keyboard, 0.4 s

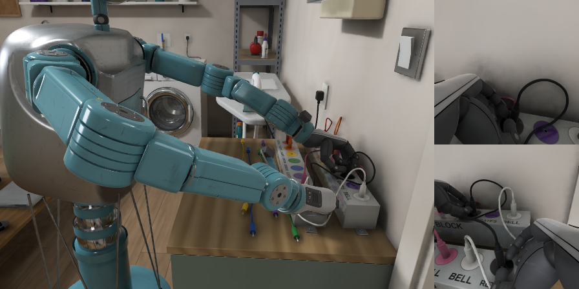R 214 404 627, 12 71 70, 99 -1 -16, 8, tips 18 30 107, 18 62 107, 6 44 70. L 329 369 725, 30 70 -64, -91 1 -41, 0, tips 19 -36 106, 19 -56 107, 7 -44 67. Base. Camera 436, 0 37 93, 100 0 0

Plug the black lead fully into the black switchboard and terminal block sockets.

R> d2 r18 w6 x1 thumb 1 8 -4 index 1 -6 -2 middle 0 0 2 L> d2 r14 s5 z8 thumb -1 6 2 index -1 -7 2 middle -1 0 3
